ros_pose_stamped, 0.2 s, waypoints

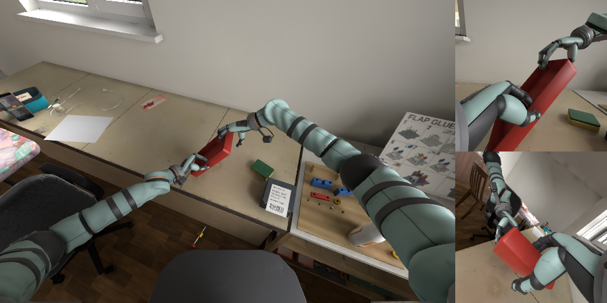R 543 -6 919, -4 30 -95, 15 95 29, 60, tips 12 3 104, 18 75 105, 3 76 105. L 483 79 849, 14 -81 -57, -97 0 -24, 0, tips 13 -34 104, 18 -44 105, 2 -43 103. Base. Head 0 48. Camera 110 1 1419, 61 0 -79, 0 -100 0
right_pose: {position: {x: 0.5425, y: -0.0058, z: 0.9187}, orientation: {x: -0.071, y: -0.986, z: -0.148, w: 0.031}}
right_gripper: {position: 0.0598}
right_thumb: {thumb_x: 0.0124, thumb_y: 0.0032, thumb_z: 0.1043}
right_index: {index_x: 0.0179, index_y: 0.0753, index_z: 0.1055}
right_middle: {middle_x: 0.0030, middle_y: 0.0759, middle_z: 0.1052}
left_pose: {position: {x: 0.4831, y: 0.0787, z: 0.8489}, orientation: {x: 0.588, y: -0.663, z: 0.393, w: 0.244}}
left_gripper: {position: 0.0000}
left_thumb: {thumb_x: 0.0134, thumb_y: -0.0338, thumb_z: 0.1038}
left_index: {index_x: 0.0181, index_y: -0.0438, index_z: 0.1052}
left_middle: {middle_x: 0.0020, middle_y: -0.0428, middle_z: 0.1028}
base: {forward: 0.0000, left: 0.0000, turn_left: 0.000}
head: {pan: 0.000, tilt: 0.838}

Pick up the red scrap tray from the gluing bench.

right_pose: {position: {x: 0.5418, y: -0.0033, z: 0.9100}, orientation: {x: -0.072, y: -0.986, z: -0.147, w: 0.030}}
right_gripper: {position: 0.0596}
right_thumb: {thumb_x: 0.0125, thumb_y: 0.0029, thumb_z: 0.1043}
right_index: {index_x: 0.0180, index_y: 0.0751, index_z: 0.1055}
right_middle: {middle_x: 0.0030, middle_y: 0.0761, middle_z: 0.1052}
left_pose: {position: {x: 0.4832, y: 0.0787, z: 0.8496}, orientation: {x: 0.587, y: -0.664, z: 0.395, w: 0.243}}
left_gripper: {position: 0.0004}
left_thumb: {thumb_x: 0.0143, thumb_y: -0.0555, thumb_z: 0.0935}
left_index: {index_x: 0.0153, index_y: -0.0230, index_z: 0.0932}
left_middle: {middle_x: 0.0037, middle_y: -0.0359, middle_z: 0.0988}
